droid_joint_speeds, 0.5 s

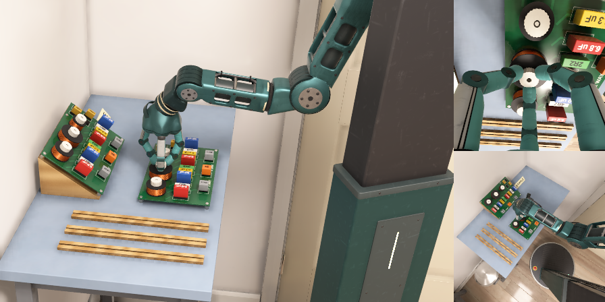R joints -70 12 85 -20 -62 -148, 259 394 54, 0 0 -100, -74 -67 0, 19, tips 0 -18 152, 15 9 152, -16 9 152. Torso joints 830. Base. Camera -1089 795 949, 79 -33 -52, -35 -93 7

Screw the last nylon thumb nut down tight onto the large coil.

[-0.16, 0.37, -0.56, -0.65, -1.00, 1.93, 0.97, 0.000, -0.003, 0.001, 0.000, 0.002, 0.000, -0.002, 0.000, 0.001, 0.000, 0.000, 0.000, 0.000]
